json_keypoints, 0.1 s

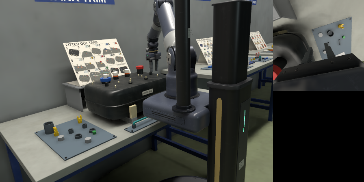R 524 -307 186, 0 0 -100, 0 -100 0, 42. Base. Camera -521 791 447, 73 -64 -26, -67 -74 -7
{"arm": {"points": [523.8, -307.3, 305.9, 523.8, -276.1, 186.0, 523.8, -337.9, 185.9]}, "base": [0.0, 0.0, 0.000]}

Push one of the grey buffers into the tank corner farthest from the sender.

{"arm": {"points": [524.6, -316.7, 252.7, 525.0, -286.1, 132.7, 525.0, -347.8, 132.8]}, "base": [0.0, 0.1, 0.000]}
